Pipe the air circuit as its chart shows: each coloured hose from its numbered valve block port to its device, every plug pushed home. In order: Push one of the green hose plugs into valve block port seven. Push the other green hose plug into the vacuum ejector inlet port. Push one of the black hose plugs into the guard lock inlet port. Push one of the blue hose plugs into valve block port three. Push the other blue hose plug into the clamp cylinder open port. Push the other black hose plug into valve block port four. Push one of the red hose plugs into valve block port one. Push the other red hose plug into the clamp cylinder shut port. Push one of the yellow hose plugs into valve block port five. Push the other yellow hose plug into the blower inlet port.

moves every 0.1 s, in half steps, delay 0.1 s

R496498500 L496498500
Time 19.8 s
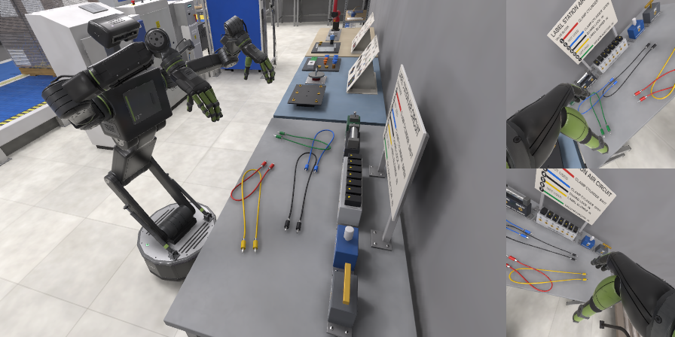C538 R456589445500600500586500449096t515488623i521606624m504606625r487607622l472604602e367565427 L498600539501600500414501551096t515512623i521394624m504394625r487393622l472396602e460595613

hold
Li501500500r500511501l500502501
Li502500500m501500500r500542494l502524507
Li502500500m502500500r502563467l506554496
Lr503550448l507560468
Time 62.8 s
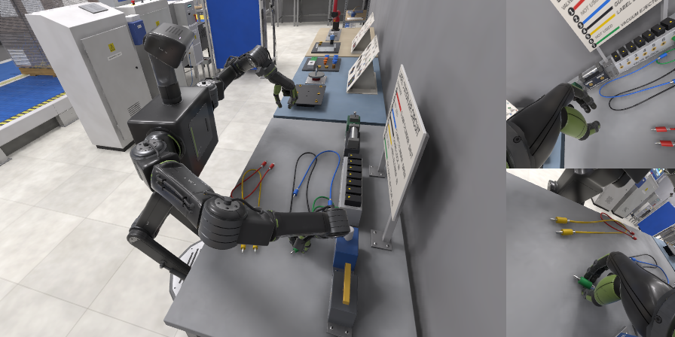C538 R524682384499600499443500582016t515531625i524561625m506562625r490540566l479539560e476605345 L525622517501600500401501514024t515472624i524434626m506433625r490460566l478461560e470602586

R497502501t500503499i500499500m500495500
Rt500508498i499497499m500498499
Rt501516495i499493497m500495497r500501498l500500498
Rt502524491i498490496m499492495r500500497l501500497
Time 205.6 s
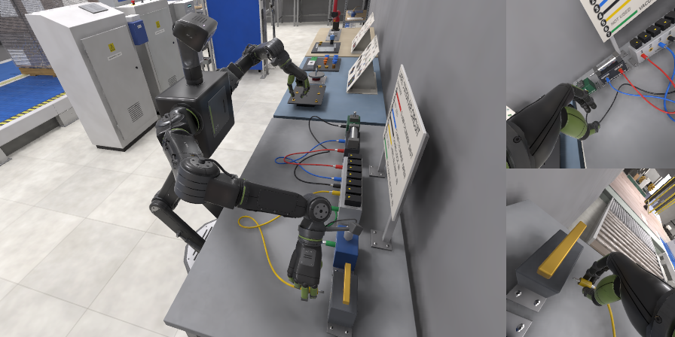C538 R525672343500600500470500405010t515534624i524558626m506558625r490542556l478542551e461596370 L542623545500600500403500523024t514473624i524433625m506433626r490460566l479460559e492598620

hold
R506498499501516503500
R513498499503530507500
R514498500503522507500
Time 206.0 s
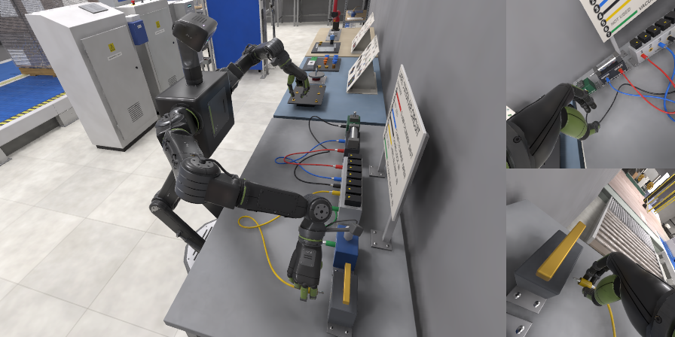C538 R526672343499600500466500406010t515534624i524558626m505558625r490543556l478542551e463596370 L542623545500600500403500523024t514473624i524433625m506433626r490460566l479460559e492598620

R511498498t503518494i498488496m500492497
R507498497t502516495i498490496m500493497
R507496497
R508498498
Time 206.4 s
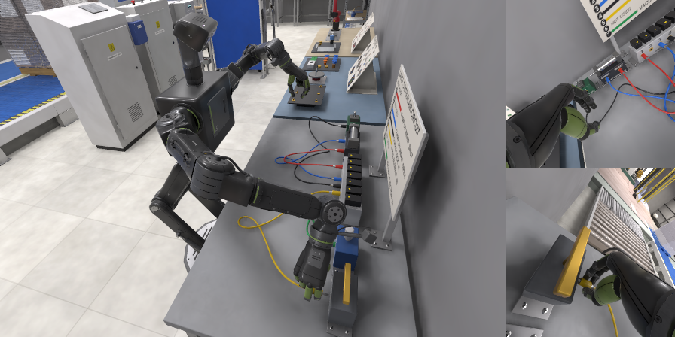C538 R529672342496600502457500410010t515534624i525558626m506558625r490543556l478542551e469597374 L542623545500600500403500523024t514473624i524433625m506433626r490460566l479460559e492598620

R508498498
R508498498
R507498497
R507498497t503517494i498489496
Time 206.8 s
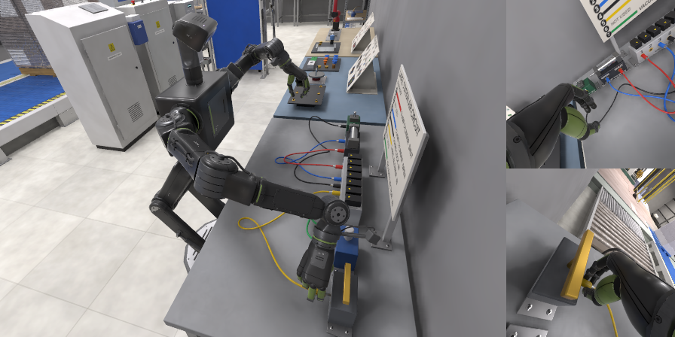C538 R531672342496600502457500410010t515533624i524558625m506558625r490543556l478542551e471598375 L542623545500600500403500523024t514473624i524433625m506433626r490460566l479460559e492598620

R507498500t504520493i497489496m500492496
Rt504522492i497488496m500490495
Rt505523492i497487496
Ri497487495
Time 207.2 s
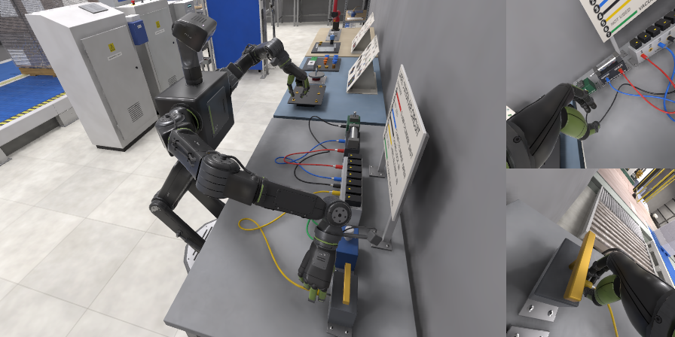C538 R531672341496600502457500410010t514534624i524558626m506559625r490543556l478542551e472599376 L542623545500600500403500524024t514473624i524433625m506433626r490460566l479460559e492598620

Rt505522492m500489495
R504498500499500497500t505527489i497484493m500487493r500500501
R510498499499500494500t508539479i496477489m499480489
R515496498500498493500t508542476i495475488m499479488
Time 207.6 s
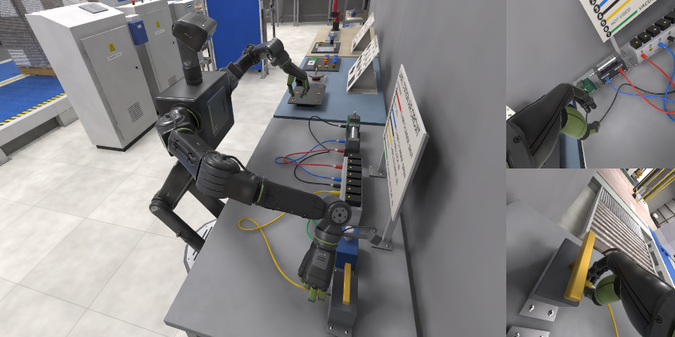C538 R531672341497600501456500410009t514534624i524558626m506559625r490543556l478542551e472599375 L542623545500600500403500524024t514473624i524433625m506433626r490460566l479460559e492598620

R519496500501498491500t508542475m498478487r500501500
R521496501505500489500
R523496501510500488500t509541476
R526496500513498487500t508542475i494476488m499478487
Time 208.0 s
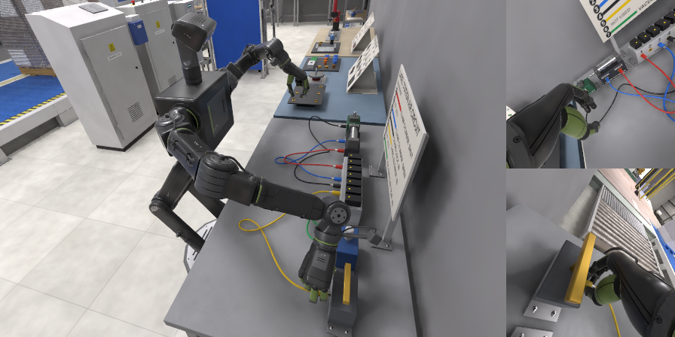C538 R532672341502600504455504411008t513536623i525558626m506560625r490543556l478542551e471599375 L541623545501600500403501524024t514473624i524434625m506433626r490460566l479460559e492598620

R529496502511496490500
R531496503
R532496509491496496500
R533496512476496501500
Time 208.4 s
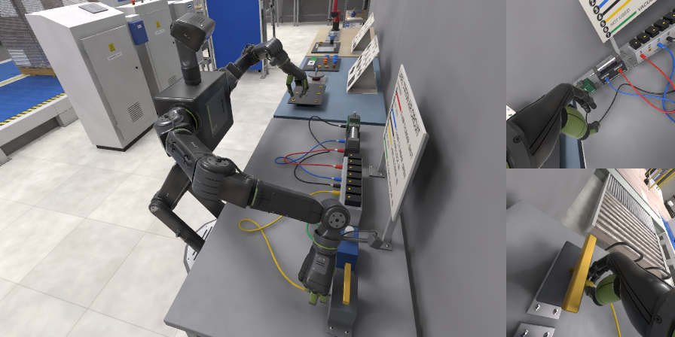C538 R533672341504600509455510411008t511537623i524558626m505561626r490543556l478542551e471599375 L541622545501600500403501524024t514473624i524433625m506433626r490460566l479460559e492598620

R532496509472496503500
R530496505475496503500
R527496498491494499500
R525496495507494493500
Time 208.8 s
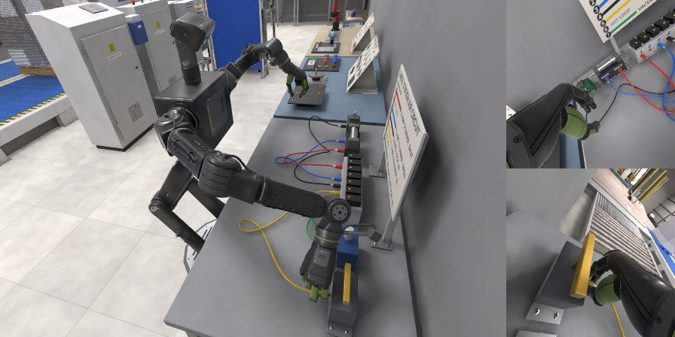C538 R533673341499600491455492411007t510538622i524559626m504562626r490543556l478542551e475600377 L541623545501600500403501524024t514473624i524433625m506433626r490460566l479460559e492597620

R525496495508496491500
R525496495
hold
hold
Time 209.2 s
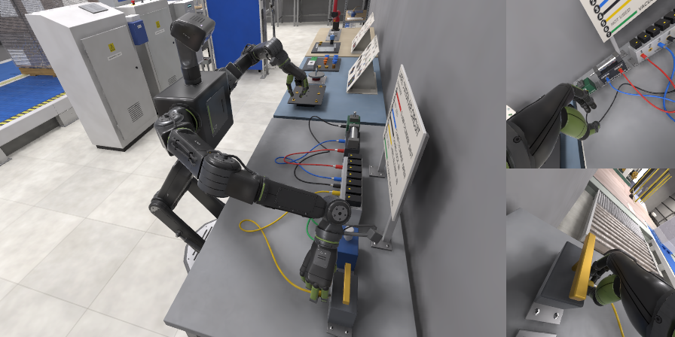C538 R533673341500600496455497411007t510538622i524559626m504562626r490543556l478542551e474600377 L541623546501600500403501523024t514473624i524433625m506433626r490460566l479460559e492597620

R532494506488494497500
R536492514481494500500
R536492511493494496500
R532490502511494490500t511538477r500500499
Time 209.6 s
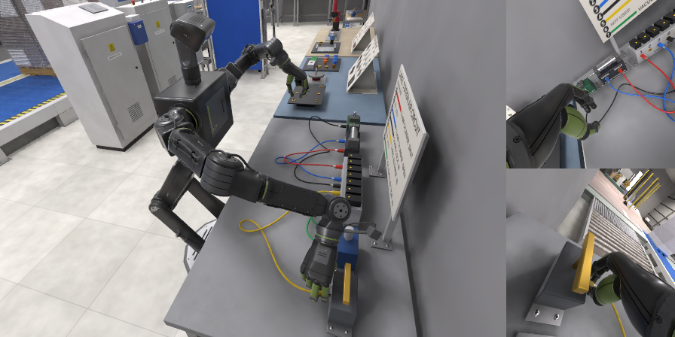C538 R533673341498599489455489411007t510539622i525560626m504563626r490543556l478542551e476600378 L541623545501600500403501524024t514473624i524433625m506433626r490460566l479460559e492597620

R529488495523494486500
R528490490527494484500
R528492490523494486500
R529494492514496490500
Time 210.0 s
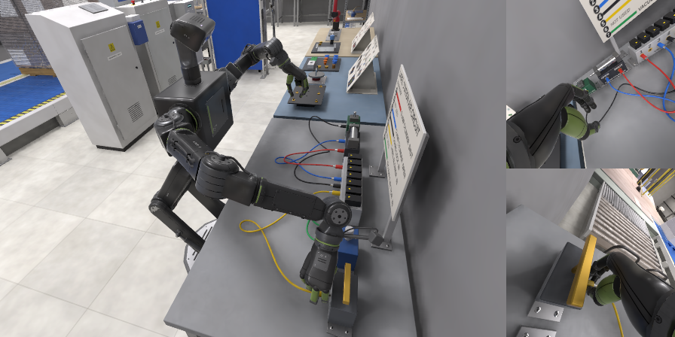C538 R533672341503600506455506411007t509539622i525559626m504562626r490543556l478542551e473600376 L541623545501600500403501524024t514473624i524434625m506433626r490460566l479460559e492597620

R531496501494496494500
R532496506479494499500
R532496506482494498500
hold
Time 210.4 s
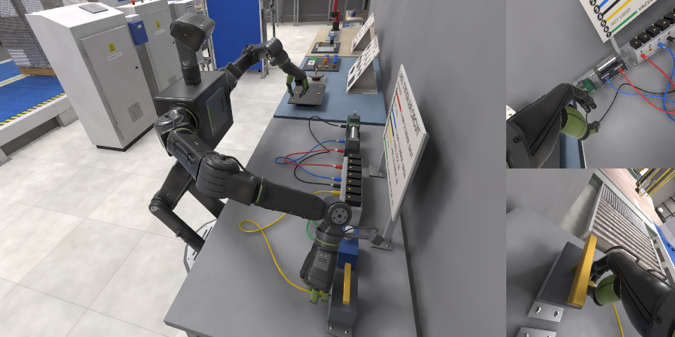C538 R533672341501600501455501411007t509539622i525559626m504563626r490543556l478542551e473600376 L541623545501600500403501523024t514473624i524433625m506433626r490460566l479460559e492597620

hold
R531496503508494491500
R533498507514494490500
R532500509499494494500
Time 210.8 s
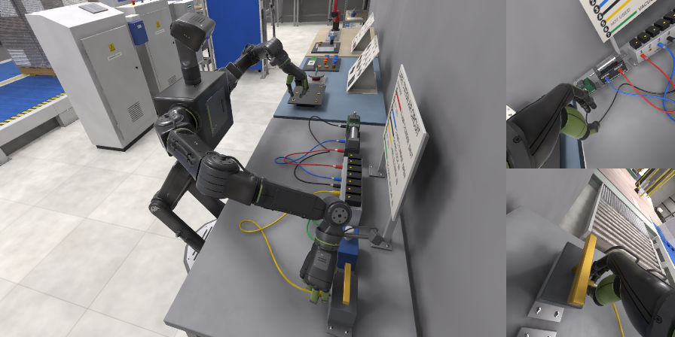C538 R533672341503600504455505411007t509539622i525559626m504563626r490543556l478542551e473600376 L541623545501600500403501524024t514473624i524433625m506433626r490460566l479460559e492597620

R532500509478494500500
R532500506475494503500
R531500501480494501500
R529500495496494495500
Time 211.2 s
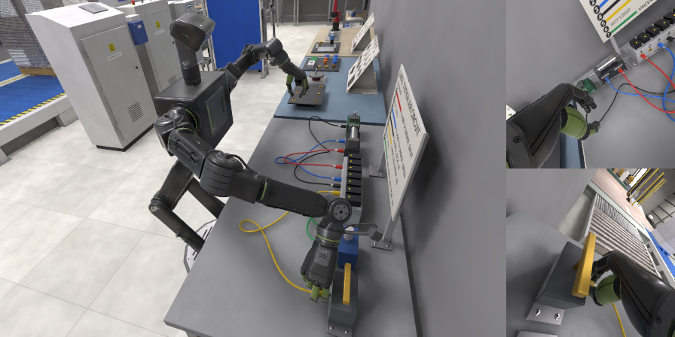C538 R533673341498600491455492411007t509539622i525559626m504563626r490543556l478542551e475600378 L541623545501600500403501523024t514473624i524433625m506433626r490460566l479460559e492597620

R527498491512494489500
R526496493518494487500
R528496497516494489500
R527496498511494490500
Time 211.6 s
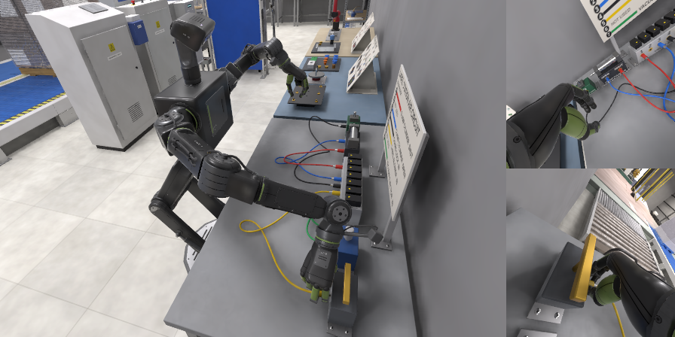C538 R533672341501600501455501411007t509539622i525559626m504563626r490543556l478542551e474600376 L541623545501600500403501523024t514473624i524433625m506433626r490460566l479460559e492597620

hold
hold
R516498501497496498500t509530486i496480492m501480491
R505498503494496501500t503511497i498493498m501493498
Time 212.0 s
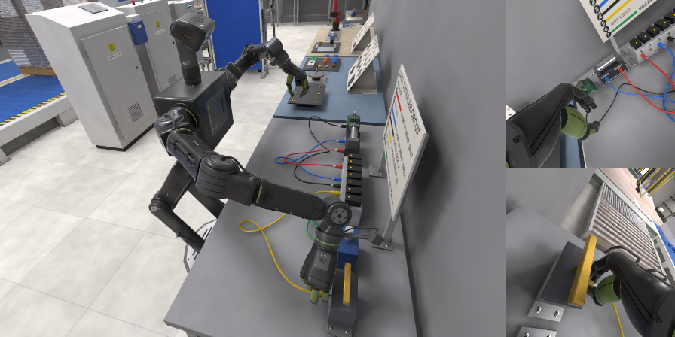C538 R533672341502600502455503411007t509539622i525559626m504563626r490543556l478542551e473600376 L541623545501600500403501523024t514473624i524433625m506433626r490460566l479460559e492597620

R502498501t499499500i499501500m500501500
R499498502499498502500t499497500i499503500m500503500e500490500
R491498503500508500500t500496499i500504499m500505499
R479498508500518500500t503491501i499507499m501506499r500498504l501498503
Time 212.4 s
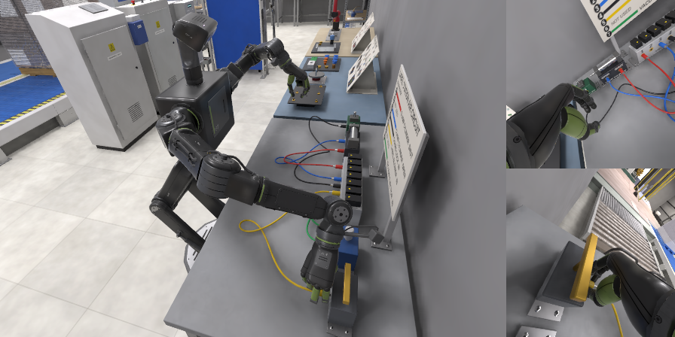C538 R534672341500600500455500411014t509535623i525562627m504566627r490543556l478542551e473598376 L542623545500600500403500523024t514473624i524433625m506433626r490460566l479460559e492598620

R470498509500522500500t505491501i499505499m502504499l500499503
R473496509500522500500t504494502i499502500m502499500r500498507l501498505
R482496505500514500500t503498501m501497500r500500504l500499503
Ri500499500m501497500r500500504
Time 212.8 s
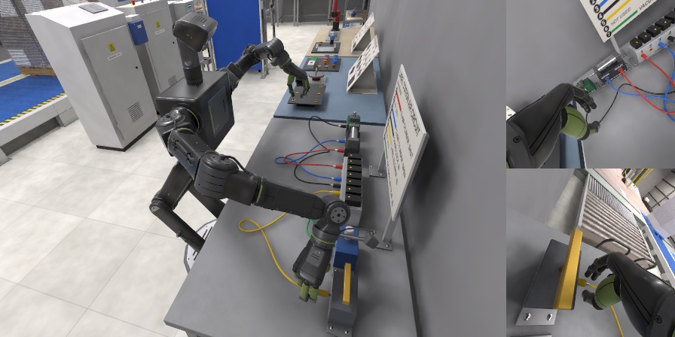C538 R528672343500600500442500419026t513527624i524567626m506569626r490541562l478540555e471598375 L542623545500600500403500523024t514473624i524433625m506433626r490460566l479460559e492598620

Rl500500502
Rr500500502
Rt501505500i500494500m500494500r500499502l501500503
R494498501
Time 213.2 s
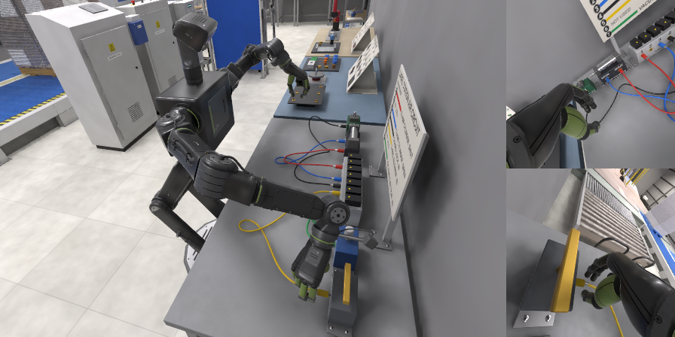C538 R528672343500600500441500419023t515528624i524565626m506565626r490541565l478539558e471598375 L542623545500600500403500523024t514473624i524434625m506433626r490460566l479460559e492598620

R492498502i500494500m500494500
Rt500504500i500494500m500494500
R497498501t500504500i500494500m500494500
Rt500504500i500494500m500494500
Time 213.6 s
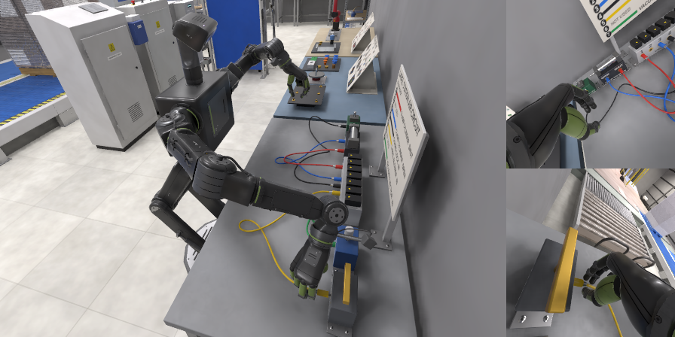C538 R527672343500600500441500419010t515533624i524558626m506558626r490540566l479539560e470598374 L542623545500600500403500523024t514473624i524433625m506433626r490460566l479460559e492598620

Rt500504500i500494499m500494499
Rt500501500i500494499m500493499
Rt500499500i499499500m500493499
R506498499m500493499
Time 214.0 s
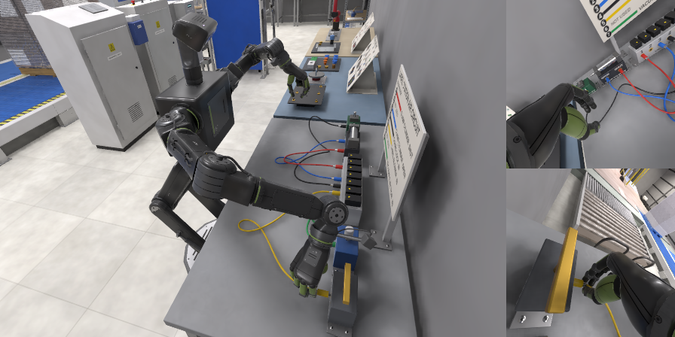C538 R527672343500600500441500419004t515534625i525553626m507554627r490540566l479539560e470598374 L542623545500600500403500523024t514473624i524433625m506433626r490460566l479460559e492598620

R511498498t500511497i498494498m499494497
R517498496t503529488i497486494m498487491r500501498l500500498
R519498496t506543477i495479489m497479485r500500497
R524498492505500496500t508546473i493477488m497477484r500500497l501500497
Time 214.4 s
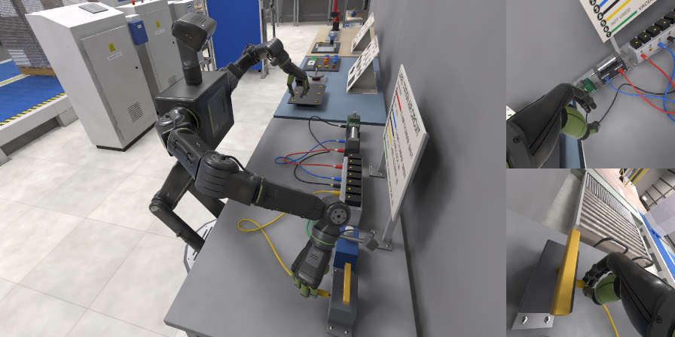C538 R528672342499600500441500419002t514535624i524552626m506552626r490540565l479539558e472598375 L542623545500600500403500524024t514473624i524433625m506433626r490460566l479460559e492598620

R529496492509498494500r500500497
R529496495498498496500i493476487r500500497l501501498
R528498497486498500500t508544473i493475487m497476484r500500497l500500498
R528498497487498499500r500500497l500500498
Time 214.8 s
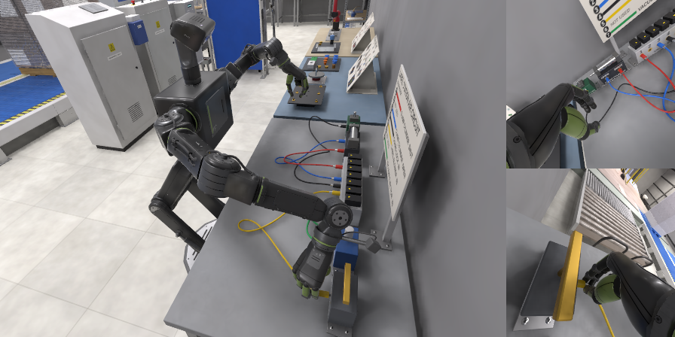C538 R528672342498600501441500420000t514537624i524553626m506552626r490540561l479540556e474600377 L541623545501600500403501524024t514473624i524434625m506433626r490460566l479460559e492598620

Rl500500498
Rt508544473i493474487r500501497l500501498
Rl500501498
Rl500501498
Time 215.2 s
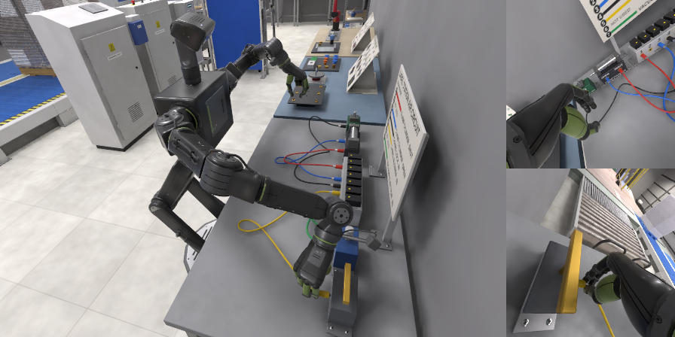C538 R528672342497600497441496420000t514538624i524553626m506552626r490540558l479541553e475600378 L541623546501600500403501524024t514473624i524434625m506433626r490460566l479460559e492597620

R528496497502498494500m497476484r500501499
R530496498504498493500t508545473l500501499
R530494498504498493500r499501499
R528492497r499501499
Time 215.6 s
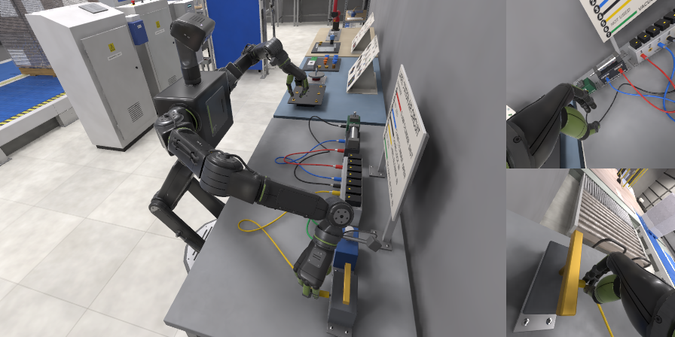C538 R528672342497600500440498420000t514538624i524553626m506552626r490541557l478542551e475600377 L541623545501600500403501524024t514473624i524433625m506433626r490460566l479460559e492597620

R528492494r499502499
hold
R520498494r500501500
R521500492
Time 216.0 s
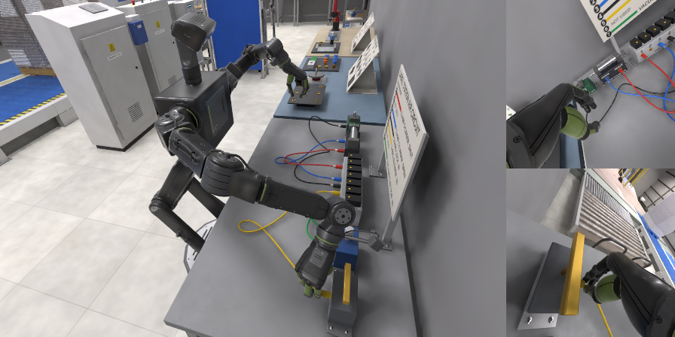C538 R529672342498600500441499419000t514538624i524553626m506552626r490543556l478542551e475600377 L541623546501600500403501523024t514473624i524433625m506433626r490460566l479460559e492598620

hold
hold
hold
R513500499t507540476i493477488m498479486
R505502503t504522490i497491496m499493494r500500503l500500502
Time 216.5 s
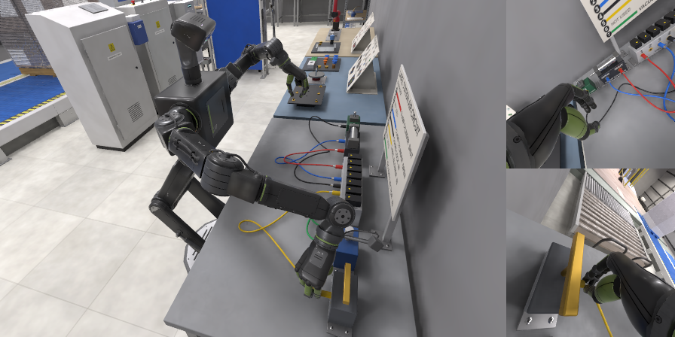C538 R529672342498600500441499419000t514538624i524553626m506552626r490543556l478542551e475600378 L541623546501600500403501523024t514473624i524434625m506433626r490460566l479460559e492597620

R501502503t502499499i500506499m500509499r500496506l501497505
R498500503t501490500i500513499m500514499r500497508l501497507
R496492502499496497500t501487501i500516500m501513500
R494484501501492498500t501488501i499510499r500500504l500500504
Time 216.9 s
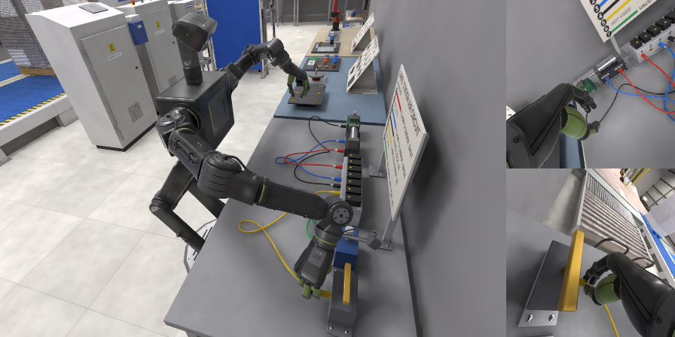C538 R529672342500600500441500419009t515536623i524559626m506560625r490540562l479539556e473599376 L542623545500600500403500523024t514473624i524433625m506433626r490460566l479460559e492598620

R490470501500484500500t500496501i499502500m500502501
R486460503500476500500i500498500m500499500
R472450506500470500500t500502500i500498500
R459444512500466500500
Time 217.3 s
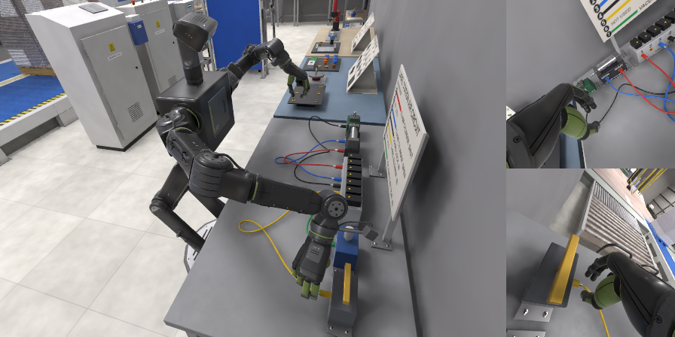C538 R528667343500600500451500413027t515526625i524568626m506567625r490540566l478539560e467595373 L542623545500600500403500523024t514473624i524434625m506433626r490460566l479460559e492598620

R440442519500472500500
R427442525500482500500
R422444526
R426450524502498501500
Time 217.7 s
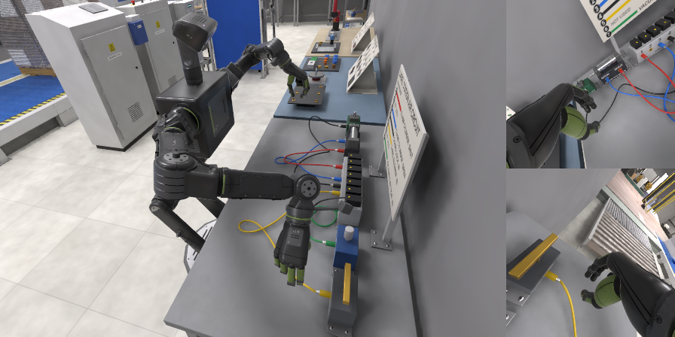C538 R516654346500600500470500405025t515527624i523566625m507566625r490540566l478539560e448589366 L542623545500600500403500523024t514473624i524433625m506433626r490460566l479460559e492598620

R442462517
R461476513e462496497
R481488507
hold
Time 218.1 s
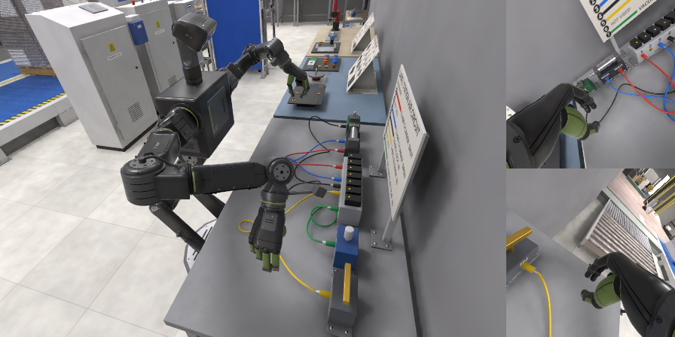C538 R503646350500600500471500404025t515527624i523566625m507566625r490540566l478539560e435589364 L542623545500600500403500523024t514473624i524433625m506433626r490460566l479460559e492598620

hold
hold
R497498501
hold
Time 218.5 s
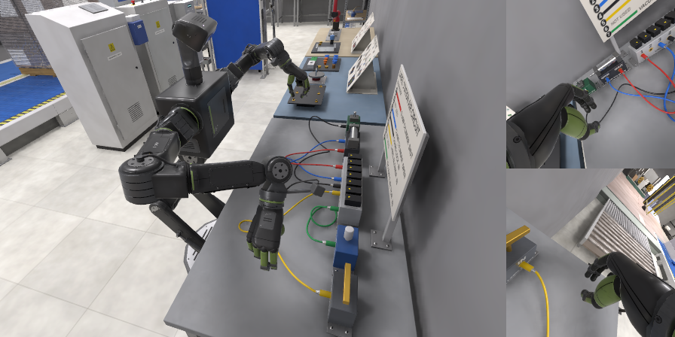C538 R503646350500600500471500404025t515527624i523566625m507566625r490540566l478539560e434588364 L542623545500600500403500523024t514473624i524433625m506433626r490460566l479460559e492598620

hold
hold
hold
hold
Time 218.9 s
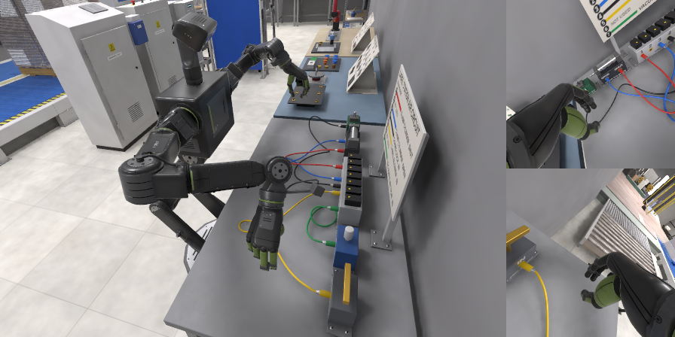C538 R502646350500600500471500404025t515527624i523566625m507566625r490540566l478539560e434589364 L542623545500600500403500523024t514473624i524433625m506433626r490460566l479460559e492598620

hold
hold
hold
hold
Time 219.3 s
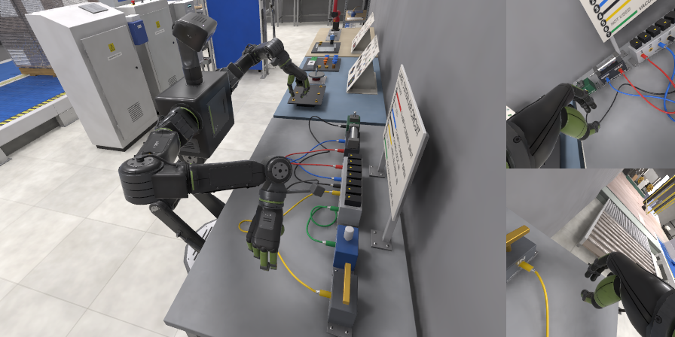C538 R502646350500600500471500404025t515527624i523566625m507566625r490540566l478539560e434589364 L542623545500600500403500523024t514473624i524433625m506433626r490460566l479460559e492598620

done
